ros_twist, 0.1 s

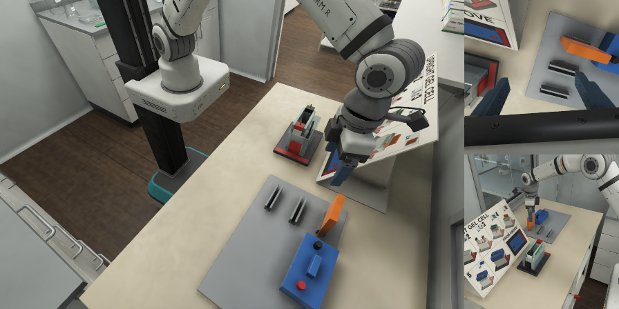R 662 -184 164, 0 0 -100, 35 -94 0, 89. Base. Camera 619 -564 550, -33 56 -76, 86 51 0

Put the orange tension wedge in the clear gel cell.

twist: {linear: {x: 0.122, y: -0.159, z: -0.019}, angular: {x: 0.00, y: -0.05, z: -1.01}}
gripper: {position: 0.089}
cmd_vel: {linear: {x: 0.000, y: 0.000}, angular: {z: 0.00}}
